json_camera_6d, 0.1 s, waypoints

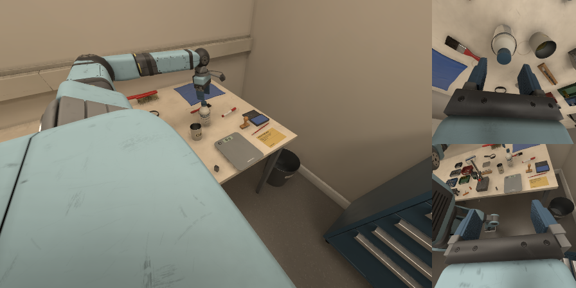R 443 42 172, -63 -24 74, 76 -41 51, 94. L -67 -266 772, 0 69 72, -35 68 -65, 60. Camera 577, 0 -69 -72
{"right": {"position": [0.443, 0.042, 0.172], "rotation": [-0.180, -0.878, -0.444, 0.757, -0.412, 0.507], "gripper": 0.094}, "left": {"position": [-0.067, -0.266, 0.772], "rotation": [0.936, 0.255, -0.243, -0.352, 0.676, -0.647], "gripper": 0.060}}

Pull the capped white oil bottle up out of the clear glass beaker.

{"right": {"position": [0.443, 0.042, 0.172], "rotation": [-0.180, -0.878, -0.444, 0.757, -0.412, 0.507], "gripper": 0.094}, "left": {"position": [-0.068, -0.256, 0.782], "rotation": [0.937, 0.252, -0.243, -0.350, 0.677, -0.648], "gripper": 0.060}}
